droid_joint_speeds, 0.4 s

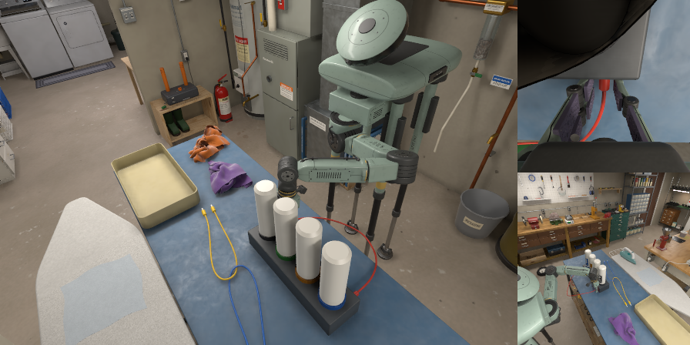R joints -75 105 81 116 -105 -88 -40, 656 104 38, 8 0 -100, -4 -100 0, 28. Torso joints 604. Base. Camera 1136 697 922, -42 -65 -64, -79 61 -9

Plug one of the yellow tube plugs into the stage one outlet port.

[-0.04, 0.04, -0.08, 0.04, -0.07, -0.06, -0.01, 0.76, 0.000, 0.000, 0.000, 0.000]
